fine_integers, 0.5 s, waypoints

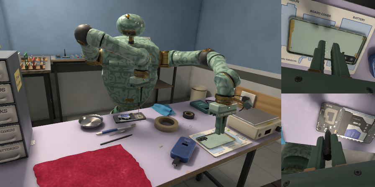R 475 40 95, 1 -1 -100, 70 -71 2, 11. L 707 358 54, 12 2 -99, 40 -92 3, 12. Base. Camera 1282 -34 419, -94 9 -34, 8 100 5
47548,4001,9508,28909,11847,84,1113,70742,35784,5368,30667,6345,1892,1213,0,0,0

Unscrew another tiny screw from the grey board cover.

47484,4146,9394,29037,11747,48,0,70746,35788,5359,30675,6346,1901,1213,-4,-15,-1
